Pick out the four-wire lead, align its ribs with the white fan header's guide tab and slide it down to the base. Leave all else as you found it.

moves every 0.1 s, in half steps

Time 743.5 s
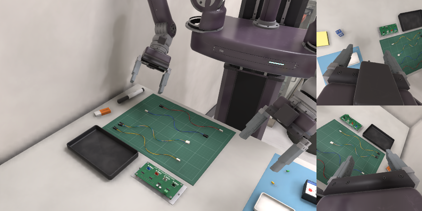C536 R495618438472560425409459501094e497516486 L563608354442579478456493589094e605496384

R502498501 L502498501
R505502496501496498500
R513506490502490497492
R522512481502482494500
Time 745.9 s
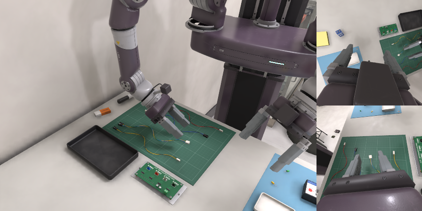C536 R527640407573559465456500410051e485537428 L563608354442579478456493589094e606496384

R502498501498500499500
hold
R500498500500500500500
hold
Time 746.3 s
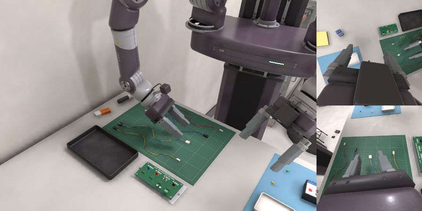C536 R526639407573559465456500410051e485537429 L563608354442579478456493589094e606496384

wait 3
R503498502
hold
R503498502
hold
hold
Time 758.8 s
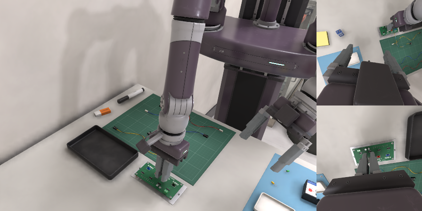C536 R509643363489599487422500562010e523522398 L564608354442579478456493589094e606496385

hold
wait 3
R502500501
hold
hold
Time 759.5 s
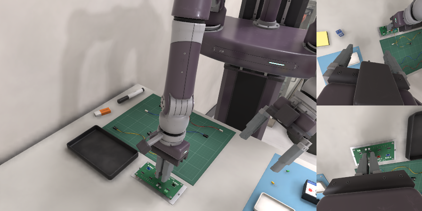C536 R509643363489599487422500562010e523523398 L564608354442579478456493589094e606496385

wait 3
R503500502
hold
R502502501
R502504501
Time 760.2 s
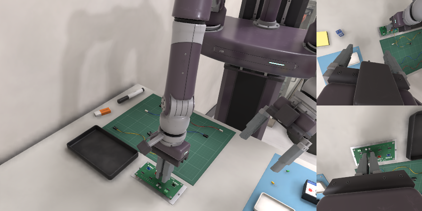C536 R509643363489599487422500562010e524523398 L564608354442579478456493589094e606496385

R500506503498500499500
R500506503
R502508501
hold
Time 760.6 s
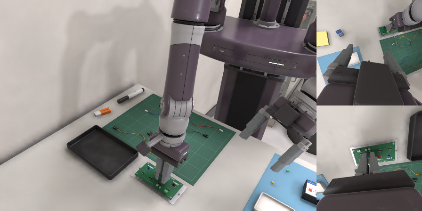C536 R509644363490599486422501562010e523524398 L564608354442579478456493589094e606496384

hold
R503504502
hold
hold
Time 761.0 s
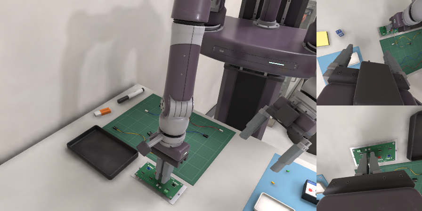C536 R509644363490598486422500562010e523524398 L563608354442579478456493589094e606496384

R500506503
R500508503
R500512503
R502514501
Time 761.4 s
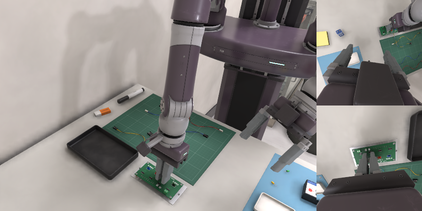C536 R509645363490598486422501562010e523524397 L564608354442579478456493589094e606496384

R502514501
R502516501
hold
hold
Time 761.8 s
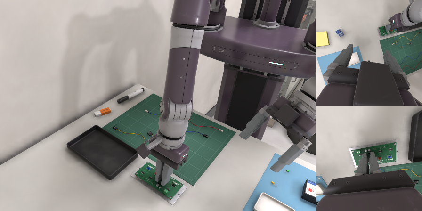C536 R509646363490598486422500562010e523526397 L564608354442579478456493589094e606496384

hold
R502504504
R502502504
R502498504
R502496504
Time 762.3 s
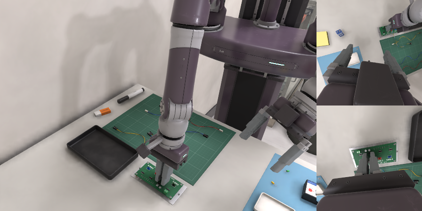C536 R509646363490598486422501562010e523525397 L563608354442579478456493589094e606496384

hold
hold
R502496504500498500511
hold
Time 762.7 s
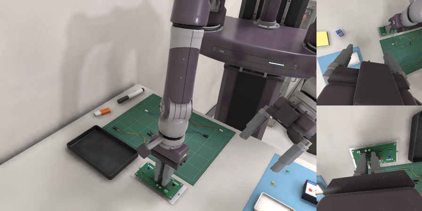C536 R509646363490598486421501562014e523525397 L564608354442579478456493589094e606496385

hold
hold
R502490501
R502476501
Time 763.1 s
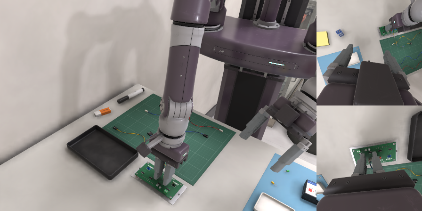C536 R509644363490599486421501561021e523524397 L564608354442579478456493589094e606496385

R500460503500502500505
R500450503
R500440503500500500515
R502428501
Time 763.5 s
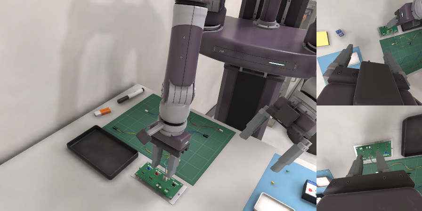C536 R509633363490598486421501562039e524516400 L564608354442579478456493589094e606496384

R500430503502500501506
R500448503
R500470503
R502486501500500500500
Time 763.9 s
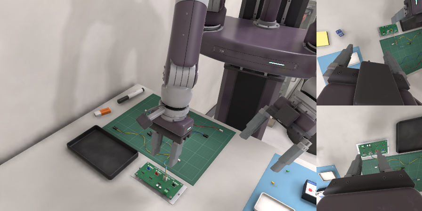C536 R509624363489598486421500562045e525507405 L564608354442579478456493589094e606496384

R502494501
hold
hold
hold
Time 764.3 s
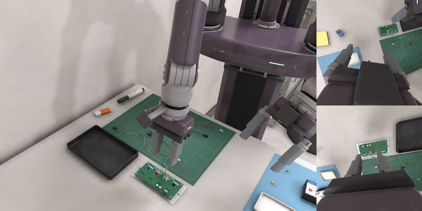C536 R509623363489598486421500562045e525507405 L564608354442579478456493589094e606496384

hold
hold
hold
hold
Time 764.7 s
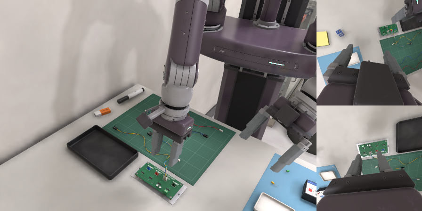C536 R509623363489598486421500562045e525507405 L564608354442579478456493589094e606496385

hold
hold
hold
hold
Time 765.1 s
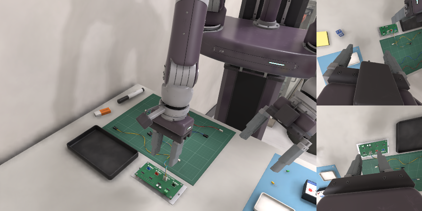C536 R509623363489598486421500562045e525507405 L564608354442579478456493589094e606496384

done
